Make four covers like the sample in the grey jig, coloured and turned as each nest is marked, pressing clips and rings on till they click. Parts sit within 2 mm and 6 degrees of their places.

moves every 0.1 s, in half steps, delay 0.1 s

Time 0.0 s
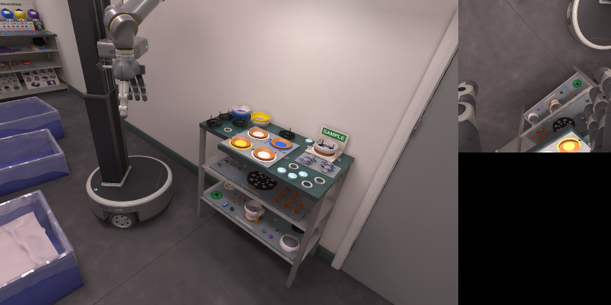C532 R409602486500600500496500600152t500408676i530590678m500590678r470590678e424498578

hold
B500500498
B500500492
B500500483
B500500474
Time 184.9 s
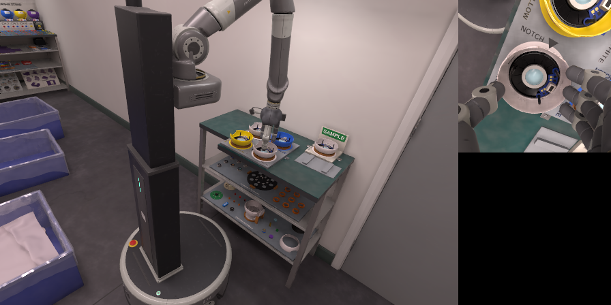C532 R554648518500600500528500596082t500446676i530552678m500552678r470551678e535482515

Rt500496500m500504500
hold
hold
hold
R498510501
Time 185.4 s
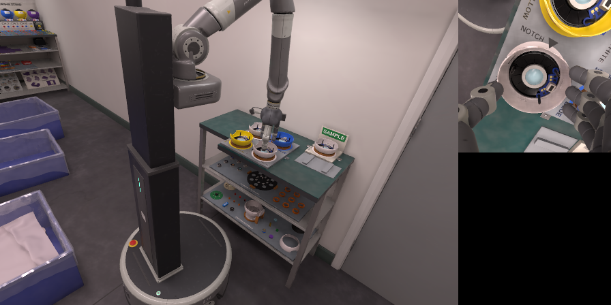C532 R555648518500600500528500596088t500443676i530555678m500555678r470555678e535482515

R497520499
R499522498
R500518500
R499516503
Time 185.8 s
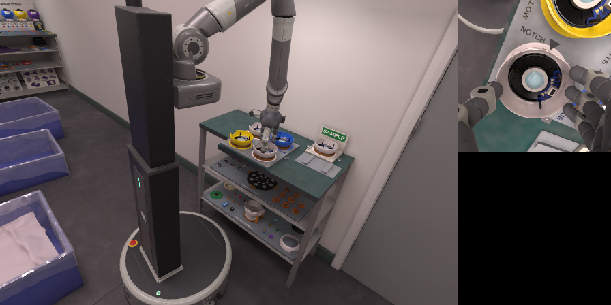C532 R554652518500600500528500596087t500443676i530555678m500553678r470555678e537485515

R499520503t500499500m500503500
R499524503m500504500
R498526501t500499500m500505500
R498526501m500506500
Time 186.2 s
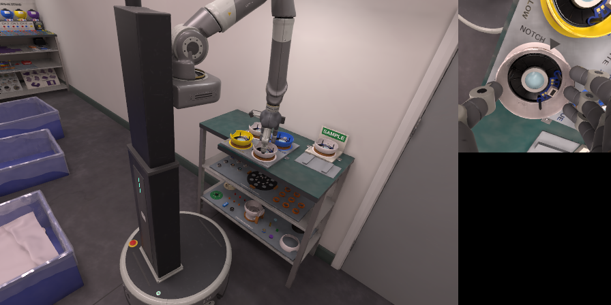C532 R554652518500600500528500596086t500443676i530555678m500552678r470555678e538486515

R499524503m500507501
R499514503t500499501m500508500
R498504501
R498496501m500509500r500499501
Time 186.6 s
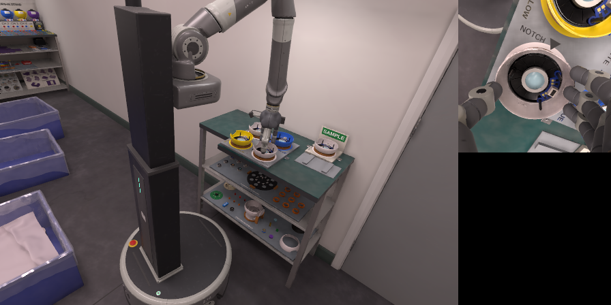C532 R554652518500600500528500596087t500442675i530556678m500553678r470556678e537485515

R499492503t500499501m500509500
R499492503
Rm500505500
Rt500501500m500497500
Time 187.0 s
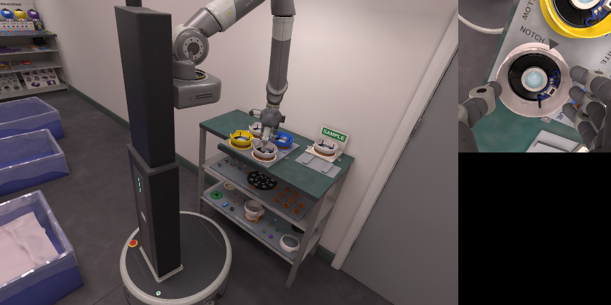C532 R554651518500600500528500596096t500441676i530556678m500561678r470555678e536484515

Rm500495500
R498500501m500495500
R491494508
R480490517
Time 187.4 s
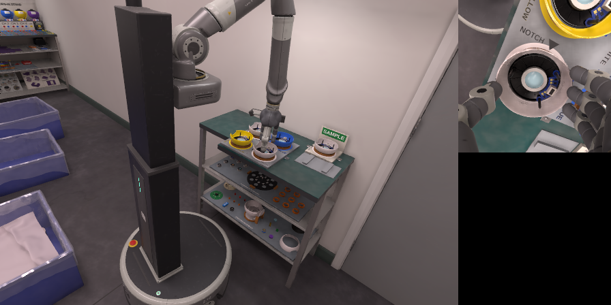C532 R554650518500600500528500596091t500442676i530556678m500556678r470555678e536484515

R463488532
R445488548
R427492564
R417496572
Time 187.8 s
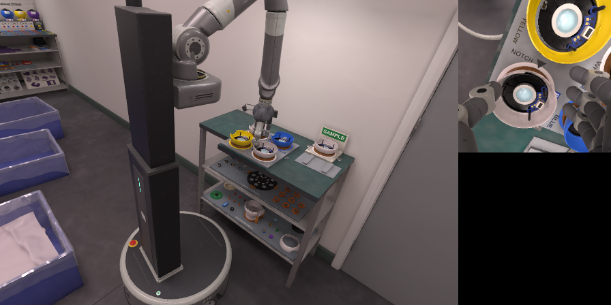C532 R544648527500600500528500596090t500442676i530556678m500556678r470555678e531481520

R424502568
R436504556
R455504537
R473502521
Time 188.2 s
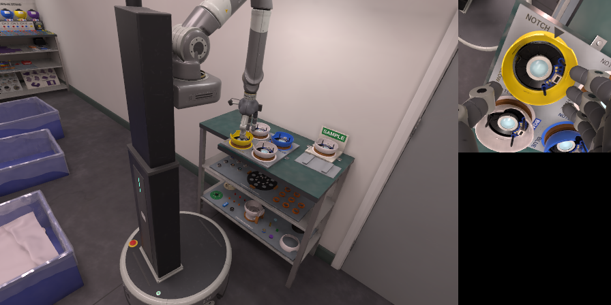C532 R529648540500600500528500596090t500442676i530556678m500556678r470555678e522481533

R489502509
hold
R501500502500500500500
hold
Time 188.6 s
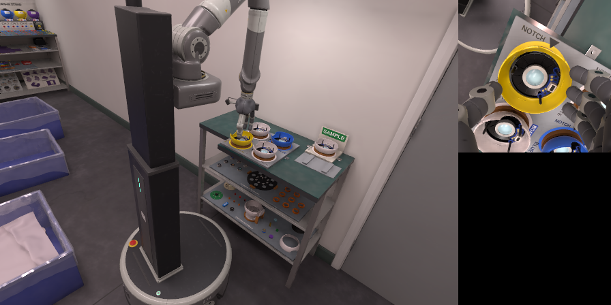C532 R526648542500600500528500596090t500442676i530556678m500556678r470555678e520481536

hold
R502510499
R500522500501500502500
R501522502
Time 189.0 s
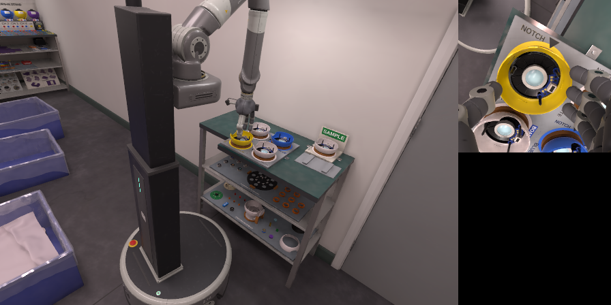C532 R526651542500600500528500596090t500442676i530556678m500556678r470555678e522483536

R500518500
R500520500
R502522499
R502526499t500501500m500499502
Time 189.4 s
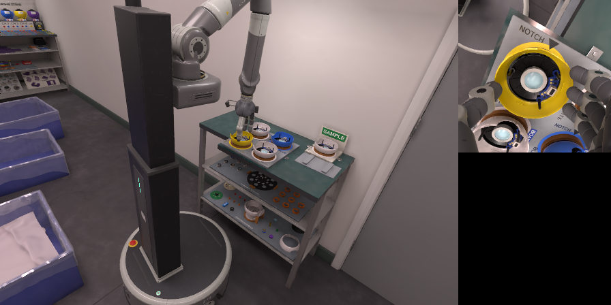C532 R526652543500600501528499596090t500442676i530556678m500556676r470555678e524484535

R501528497
hold
Rm500500503
R500518500t500502501m500499504
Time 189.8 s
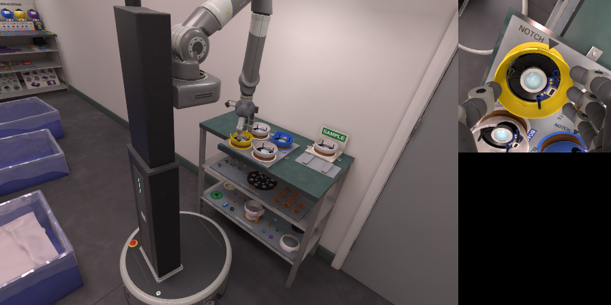C532 R526652543500600502528498596091t500442675i530556678m500556676r470555678e525484534

R500508500
R500502500
R499496498
R499496498m500500501
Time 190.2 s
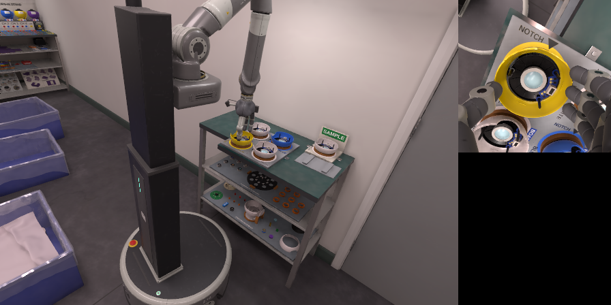C532 R526651543500600501528499596089t500443676i530556678m500555680r470555678e524483534

hold
R500500500t500499500
Rm500500499
R503500501m500500498
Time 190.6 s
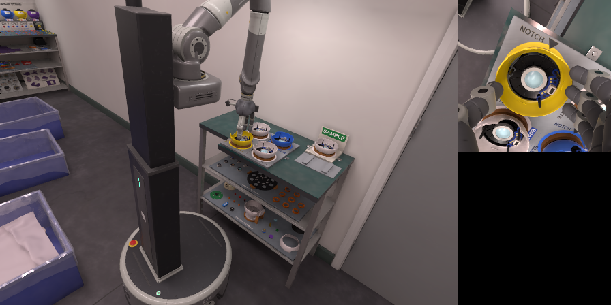C532 R526651543500600500528500596088t500443676i530556678m500555680r470555678e522483536

R510496508
R520490521
R538488542e459498540
R555490562e447506556
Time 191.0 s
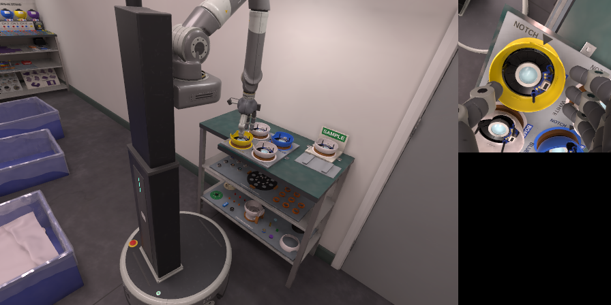C532 R530649546499600500528500596088t500443676i530556678m500555678r470555678e520482537

R567494578e452520560
R574498581e463530558
R572500578499500498500e478536549
R561502568
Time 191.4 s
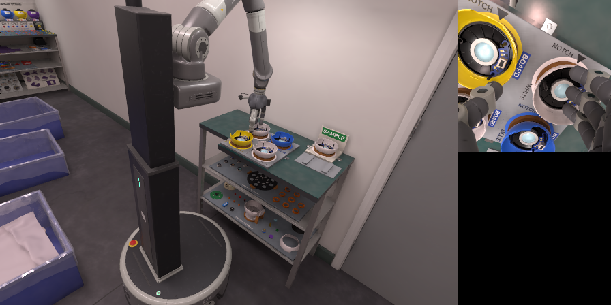C532 R545648563499600500528500596089t500443676i530555678m500555678r470555678e510486550

R544502548
R527502528
R513500513
hold
